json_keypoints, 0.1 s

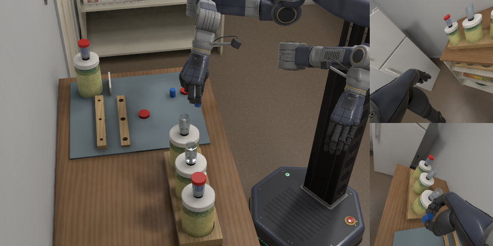R 546 -146 1091, -1 0 -100, 89 45 -1, 14, tips 15 32 124, 24 60 126, 6 61 125, -10 41 57, -21 41 52. L 355 237 1083, 0 0 -100, -94 -34 0, 96, tips 15 12 123, 21 -106 124, 4 -106 125, -13 -107 122, -28 -104 102. Base. Camera 1417 803 2158, -48 -56 -67, -76 65 0
{"right": {"points": [546.7, -146.0, 1211.4, 530.5, -154.0, 1091.5, 560.6, -138.7, 1091.2], "thumb": [14.8, 31.8, 124.5], "index": [24.4, 60.2, 125.8], "middle": [6.3, 61.0, 124.7], "ring": [-9.5, 40.9, 57.3], "little": [-21.3, 40.8, 52.2]}, "left": {"points": [355.7, 237.1, 1203.3, 300.7, 217.5, 1083.5, 409.8, 257.0, 1083.1], "thumb": [15.1, 12.0, 123.1], "index": [21.1, -105.7, 124.2], "middle": [4.0, -106.2, 125.3], "ring": [-12.5, -106.9, 121.5], "little": [-28.1, -104.4, 102.2]}, "base": [0.0, 0.0, 0.000]}

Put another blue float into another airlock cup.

{"right": {"points": [578.8, -117.2, 1238.5, 569.2, -122.0, 1118.6, 587.1, -112.9, 1118.5], "thumb": [16.1, 42.3, 121.8], "index": [23.0, 53.3, 123.8], "middle": [6.2, 57.3, 123.2], "ring": [-10.5, 41.8, 56.4], "little": [-21.3, 41.7, 51.3]}, "left": {"points": [355.9, 237.1, 1203.6, 300.8, 217.6, 1083.8, 409.9, 257.0, 1083.4]}, "base": [0.1, 0.1, 0.000]}
